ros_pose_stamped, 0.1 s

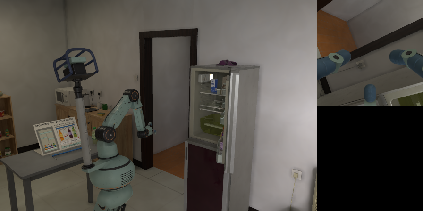R 61 -586 1023, 44 -89 -11, -74 -43 51, 59, tips 0 -38 147, 33 19 147, -32 19 147. Base. Camera -1555 1153 1761, 64 -74 -21, -75 -66 0
pose: {position: {x: 0.0612, y: -0.5863, z: 1.0230}, orientation: {x: 0.714, y: -0.211, z: 0.450, w: 0.493}}
gripper: {position: 0.0592}
thumb: {thumb_x: 0.0000, thumb_y: -0.0377, thumb_z: 0.1470}
index: {index_x: 0.0326, index_y: 0.0187, index_z: 0.1466}
middle: {middle_x: -0.0325, middle_y: 0.0188, middle_z: 0.1469}
base: {forward: 0.0000, left: 0.0000, turn_left: 0.000}

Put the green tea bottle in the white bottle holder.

pose: {position: {x: 0.1244, y: -0.5702, z: 1.0167}, orientation: {x: 0.728, y: -0.144, z: 0.502, w: 0.444}}
gripper: {position: 0.0593}
thumb: {thumb_x: 0.0000, thumb_y: -0.0378, thumb_z: 0.1470}
index: {index_x: 0.0328, index_y: 0.0190, index_z: 0.1465}
middle: {middle_x: -0.0323, middle_y: 0.0186, middle_z: 0.1469}
